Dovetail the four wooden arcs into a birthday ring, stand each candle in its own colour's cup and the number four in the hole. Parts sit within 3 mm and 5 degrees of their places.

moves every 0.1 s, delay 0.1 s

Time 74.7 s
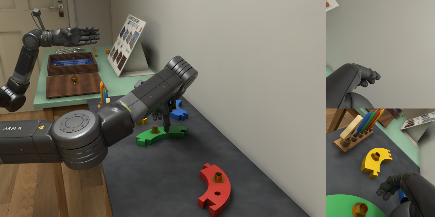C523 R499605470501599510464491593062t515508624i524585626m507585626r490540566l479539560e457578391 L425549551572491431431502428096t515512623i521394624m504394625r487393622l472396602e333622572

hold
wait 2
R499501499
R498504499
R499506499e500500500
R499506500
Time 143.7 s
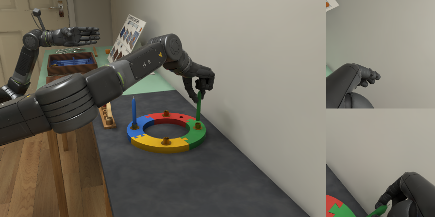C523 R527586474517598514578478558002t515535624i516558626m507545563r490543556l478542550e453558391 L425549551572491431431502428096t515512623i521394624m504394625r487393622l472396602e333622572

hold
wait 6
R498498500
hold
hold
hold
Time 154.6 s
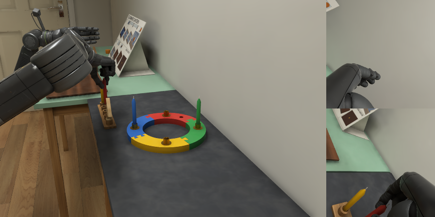C523 R448589518512597520550477583002t515535624i516558625m507545562r490543556l478542551e446543410 L425549551572491431431502428096t515512623i521394624m504394625r487393622l472396602e333622572

R544495485500504501500
R553494482500505500500
R557493480500506500500
R559494480500506500500
R559493480500505501500e506511493
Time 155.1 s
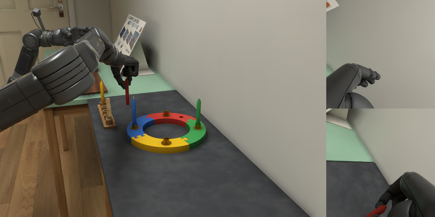C523 R471587510513597518557478579002t515535624i516558625m507545562r490543556l478542551e449547403 L425549551572491431431502428096t515512623i521394624m504394625r487393622l472396602e333622572

R559494481500505501500e505510496
R555495481500505500500e504509497
R548498483500505500500
R538500487
R528500490500503500500
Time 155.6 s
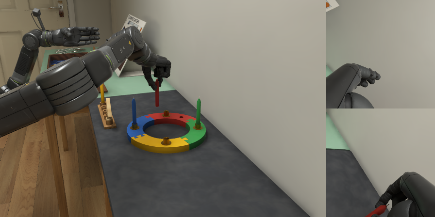C523 R497585501513598517563479575002t515535624i516558625m507545562r490543556l478542551e451552400 L425549551572491431431502428096t515512623i521394624m504394625r487393622l472396602e333622572

R515502494
R506501497
R501501499
hold
hold
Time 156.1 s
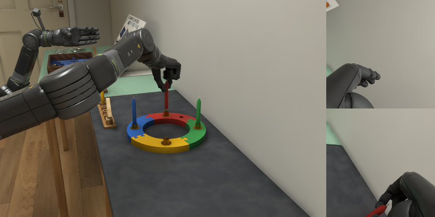C523 R503586499513598517564479573002t515535624i516558625m507545562r490543556l478542551e452555400 L425549551572491431431502428096t515512623i521394624m504394625r487393622l472396602e333622572

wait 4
R498498499
hold
hold
hold
R500499499
R500500499
R500502499
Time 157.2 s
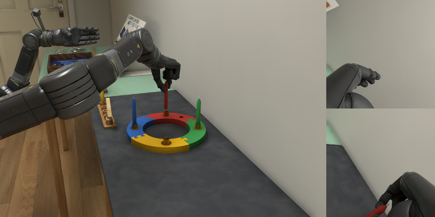C523 R502586500513598517564479573002t515535624i516558625m507545562r490543556l478542551e452554400 L425549551572491431431502428096t515512623i521394624m504394625r487393622l472396602e333622572

R499504499499500500500
R500505498
R500505499
R500505499
R499505499
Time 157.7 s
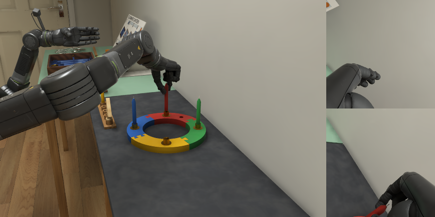C523 R503588499513598516564480574002t515535624i516558625m507545562r490543556l478542551e453555400 L425549551572491431431502428096t515512623i521394624m504394625r487393622l472396602e333622572

R499505498500500499500
R499505499
R499505499
R499505499
R500504499
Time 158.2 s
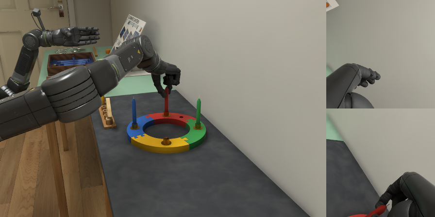C523 R503591499514598516564479574002t515535624i516558625m507545562r490543556l478542551e453556400 L425549551572491431431502428096t515512623i521394624m504394625r487393622l472396602e333622572

hold
hold
hold
hold
R499500499
hold
